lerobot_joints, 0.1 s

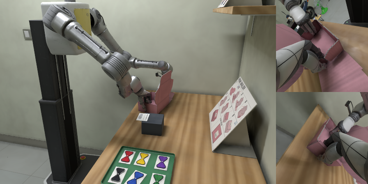R joints 57 27 -110 96 -1 -37 60, 486 47 828, 24 -9 -97, 31 95 -1, 5, tips 16 38 135, 25 60 134, 6 59 134, -11 47 58. L joints 24 25 -23 79 63 -84 -92, 582 228 820, 17 5 -98, 34 93 10, 8, tips 16 -38 134, 24 -60 134, 6 -63 135, -12 -64 131. Torso joints 901. Base. Camera 667 -1251 1430, -17 92 -35, 98 18 -1
{"right_j1.pos": 56.6, "right_j2.pos": 26.9, "right_j3.pos": -110.4, "right_j4.pos": 95.9, "right_j5.pos": -1.3, "right_j6.pos": -37.1, "right_j7.pos": 60.0, "right_grip.pos": 5, "right_thumb_x.pos": 16.4, "right_thumb_y.pos": 37.9, "right_thumb_z.pos": 134.6, "right_index_x.pos": 24.5, "right_index_y.pos": 59.5, "right_index_z.pos": 134.3, "right_middle_x.pos": 6.4, "right_middle_y.pos": 59.1, "right_middle_z.pos": 134.4, "right_ring_x.pos": -11.2, "right_ring_y.pos": 46.6, "right_ring_z.pos": 58.0, "left_j1.pos": 24.1, "left_j2.pos": 24.9, "left_j3.pos": -23.1, "left_j4.pos": 79.3, "left_j5.pos": 62.8, "left_j6.pos": -83.9, "left_j7.pos": -91.6, "left_grip.pos": 8, "left_thumb_x.pos": 16.5, "left_thumb_y.pos": -37.6, "left_thumb_z.pos": 133.6, "left_index_x.pos": 24.2, "left_index_y.pos": -60.2, "left_index_z.pos": 134.0, "left_middle_x.pos": 6.3, "left_middle_y.pos": -63.2, "left_middle_z.pos": 134.7, "left_ring_x.pos": -11.7, "left_ring_y.pos": -63.9, "left_ring_z.pos": 131.2, "t1.pos": 901.4, "forward.pos": 0.0, "left.pos": 0.0, "turn_left.pos": 0.0}

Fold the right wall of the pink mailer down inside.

{"right_j1.pos": 55.9, "right_j2.pos": 27.0, "right_j3.pos": -110.1, "right_j4.pos": 94.8, "right_j5.pos": -1.4, "right_j6.pos": -35.6, "right_j7.pos": 60.2, "right_grip.pos": 0, "right_thumb_x.pos": 17.3, "right_thumb_y.pos": 51.6, "right_thumb_z.pos": 129.7, "right_index_x.pos": 24.1, "right_index_y.pos": 56.9, "right_index_z.pos": 133.7, "right_middle_x.pos": 6.1, "right_middle_y.pos": 54.3, "right_middle_z.pos": 132.3, "right_ring_x.pos": -11.2, "right_ring_y.pos": 46.6, "right_ring_z.pos": 60.8, "left_j1.pos": 24.2, "left_j2.pos": 24.6, "left_j3.pos": -23.3, "left_j4.pos": 79.0, "left_j5.pos": 62.6, "left_j6.pos": -83.6, "left_j7.pos": -91.7, "left_grip.pos": 0, "left_thumb_x.pos": 18.0, "left_thumb_y.pos": -53.9, "left_thumb_z.pos": 128.0, "left_index_x.pos": 23.2, "left_index_y.pos": -55.0, "left_index_z.pos": 131.9, "left_middle_x.pos": 6.3, "left_middle_y.pos": -59.0, "left_middle_z.pos": 133.1, "left_ring_x.pos": -11.7, "left_ring_y.pos": -59.4, "left_ring_z.pos": 131.1, "t1.pos": 900.7, "forward.pos": -0.1, "left.pos": 0.0, "turn_left.pos": 0.0}
